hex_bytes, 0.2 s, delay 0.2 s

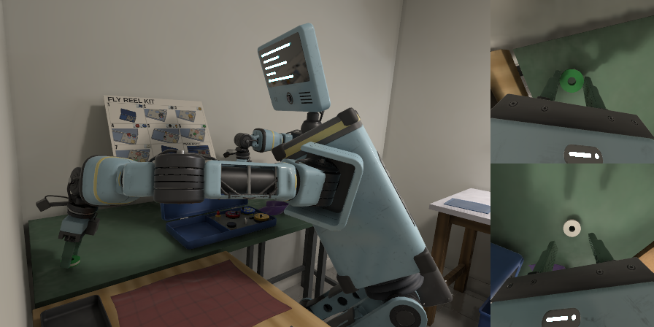R -2 346 1368, 1 100 0, 13 -1 99, 60. L -435 393 691, -26 96 -7, -21 1 98, 43. Base. Camera 432, 1 18 98, 100 -5 0

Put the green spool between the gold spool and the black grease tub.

8008008008008008007395FC8F3719800800800A1C800800800
